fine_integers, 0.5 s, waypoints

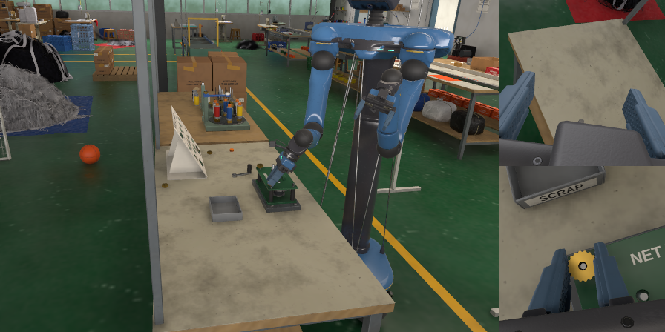R 642 -150 925, 34 -43 -83, -79 -61 -1, 27. L 601 214 1239, 84 0 -54, 16 -95 25, 94. Base. Camera 2014 640 1621, -78 -51 -37, -56 83 3
64194,-15033,92542,25066,-12302,7579,2685,60082,21397,123941,26070,4028,14213,9400,0,0,0

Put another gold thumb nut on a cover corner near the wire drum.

64136,-14984,91875,25068,-12310,7585,4186,60082,21404,123941,26070,4029,14213,9400,0,0,-1
